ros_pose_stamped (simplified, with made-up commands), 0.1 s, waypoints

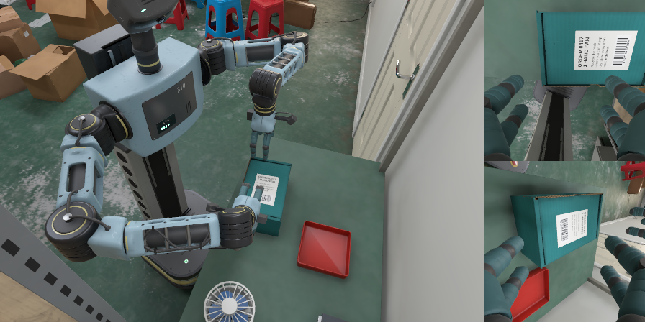R 463 -78 208, -26 65 -71, -28 65 70, 83, tips 19 -50 132, 19 50 131, -19 50 131, -19 -50 131. L 366 120 226, 2 1 -100, 38 -92 0, 83, tips 18 50 131, 19 -50 131, -19 -50 131, -19 50 131. Base. Camera 703 -455 911, -38 53 -76, 80 60 1
right_pose: {position: {x: 0.4634, y: -0.0779, z: 0.2081}, orientation: {x: 0.183, y: -0.907, z: -0.374, w: 0.070}}
right_gripper: {position: 0.0831}
right_thumb: {thumb_x: 0.0189, thumb_y: -0.0498, thumb_z: 0.1316}
right_index: {index_x: 0.0186, index_y: 0.0495, index_z: 0.1309}
right_middle: {middle_x: -0.0186, middle_y: 0.0499, middle_z: 0.1309}
right_ring: {ring_x: -0.0186, ring_y: -0.0496, ring_z: 0.1309}
left_pose: {position: {x: 0.3662, y: 0.1199, z: 0.2263}, orientation: {x: -0.981, y: -0.194, z: -0.013, w: 0.003}}
left_gripper: {position: 0.0832}
left_thumb: {thumb_x: 0.0185, thumb_y: 0.0497, thumb_z: 0.1312}
left_index: {index_x: 0.0186, index_y: -0.0497, index_z: 0.1310}
left_middle: {middle_x: -0.0186, middle_y: -0.0501, middle_z: 0.1314}
left_ring: {ring_x: -0.0186, ring_y: 0.0498, ring_z: 0.1312}
base: {forward: 0.0000, left: 0.0000, turn_left: 0.000}

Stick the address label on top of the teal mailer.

right_pose: {position: {x: 0.4631, y: -0.0849, z: 0.2239}, orientation: {x: 0.178, y: -0.907, z: -0.375, w: 0.075}}
right_gripper: {position: 0.0836}
right_thumb: {thumb_x: 0.0188, thumb_y: -0.0502, thumb_z: 0.1307}
right_index: {index_x: 0.0186, index_y: 0.0499, index_z: 0.1309}
right_middle: {middle_x: -0.0186, middle_y: 0.0503, middle_z: 0.1309}
right_ring: {ring_x: -0.0186, ring_y: -0.0491, ring_z: 0.1310}
left_pose: {position: {x: 0.3663, y: 0.1193, z: 0.2256}, orientation: {x: -0.980, y: -0.196, z: -0.014, w: 0.003}}
left_gripper: {position: 0.0837}
left_thumb: {thumb_x: 0.0185, thumb_y: 0.0499, thumb_z: 0.1312}
left_index: {index_x: 0.0186, index_y: -0.0501, index_z: 0.1310}
left_middle: {middle_x: -0.0186, middle_y: -0.0504, middle_z: 0.1314}
left_ring: {ring_x: -0.0186, ring_y: 0.0501, ring_z: 0.1312}
base: {forward: -0.0001, left: -0.0002, turn_left: 0.000}
